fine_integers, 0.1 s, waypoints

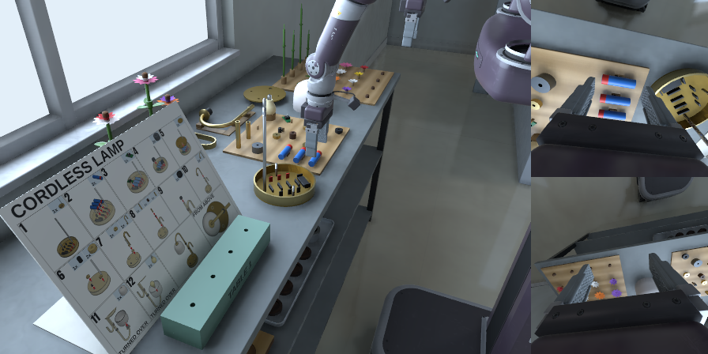R 339 -414 1054, 0 0 -100, 0 100 0, 94. L 483 37 861, -1 1 -100, 0 100 1, 79. Base. Camera 185 1018 1421, 35 -76 -55, -91 -42 0
33934,-41404,105426,-1,-31401,-24,9400,48271,3746,86121,-59,-31354,-81,7873,0,0,0

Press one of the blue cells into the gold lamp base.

33963,-41340,105434,1,-31407,-7,9400,48527,3702,83771,-55,-31363,-70,7873,-1,-2,0
